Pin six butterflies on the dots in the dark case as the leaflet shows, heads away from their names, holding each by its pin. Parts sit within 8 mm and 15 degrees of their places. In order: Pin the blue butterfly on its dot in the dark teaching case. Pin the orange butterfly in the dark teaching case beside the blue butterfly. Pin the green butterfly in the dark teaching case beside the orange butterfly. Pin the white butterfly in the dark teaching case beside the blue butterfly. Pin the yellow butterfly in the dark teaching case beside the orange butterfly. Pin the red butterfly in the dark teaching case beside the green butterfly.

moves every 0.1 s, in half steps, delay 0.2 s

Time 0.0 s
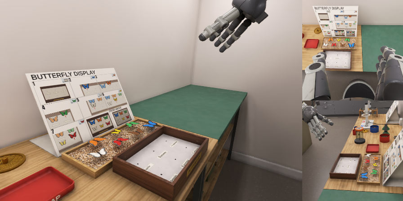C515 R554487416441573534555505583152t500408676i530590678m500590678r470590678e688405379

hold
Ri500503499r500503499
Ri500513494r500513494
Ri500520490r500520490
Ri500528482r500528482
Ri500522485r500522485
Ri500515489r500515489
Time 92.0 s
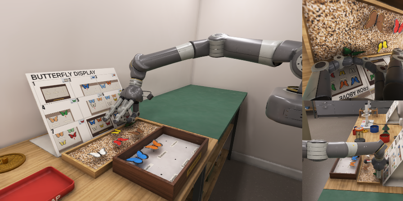C515 R477580445483593468452463420000t500489657i530616664m500509659r470611668e583489482

R512498491498500500500t500502500i500501499m500497499r500506496e512504509
R514500491498500502500t500504498i500499500m500493496r500504497
R513500489498500502500t500506497i500497502m500491495r500501499
R515500489i500496503r500496503
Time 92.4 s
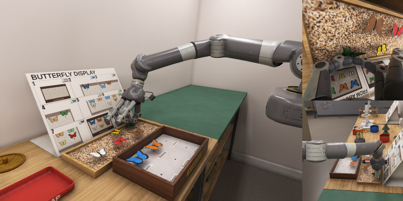C515 R479581443483593467452463421000t500489657i530616664m500507659r470612667e584489483

R515500489498500500500t500505498i500498501m500492496r500493505
R513500489t500505498i500499501r500493505
R510500491498500502500r500497502
R508498494i500501499m500491495r500499501
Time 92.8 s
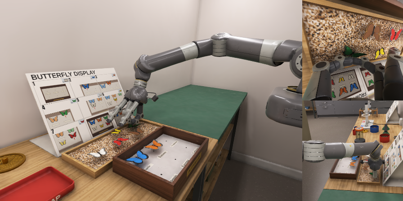C515 R482581441482592466452462421000t500491656i530609670m500505658r470612668e587487484

R506498496t500506497
hold
hold
hold
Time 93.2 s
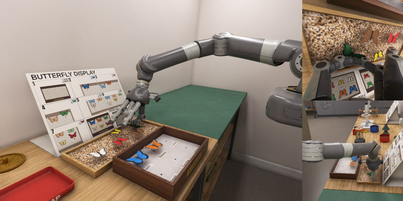C515 R484580439481592466452461421000t500490657i530605672m500506659r470609670e589487485

hold
hold
R498498502r500502499
R496494504t500502498m500494496r500505496
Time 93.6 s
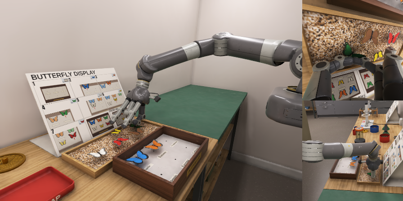C515 R484580439481592466452461421000t500490657i530603674m500508660r470607671e588487485

R492490506t500496500i500513491m500502499r500509493
R490488509498500498500t500493500i500521484m500507500r500516487
R489486511497498488500i500519486r500515488
R491484512493496478500
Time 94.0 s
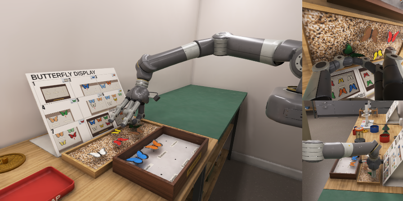C515 R483579440481592466452461421000t500489657i530604673m500508660r470610669e588486485

R492482508491494474500i500508493
R492482508491494474500i500505495r500501499
R494486506493496478500
R496492504495498484500i500505496
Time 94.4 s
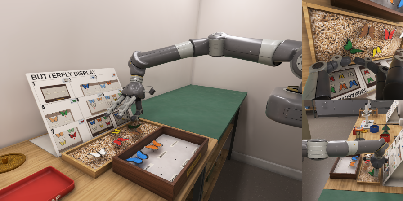C515 R481576442494592461449464422008t500484657i530621660m500514660r470624657e580488480

R498494502499498490500i500503497
Ri500505496
Ri500501498
Ri500501499
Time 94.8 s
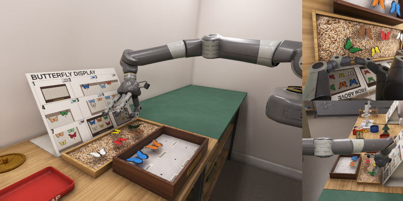C515 R480573443507590457447467422008t500483657i530623658m500515660r470625657e572490474

hold
R504502498496504498500
R506506496490506494500e504524504
R510510497486508491500e502544508
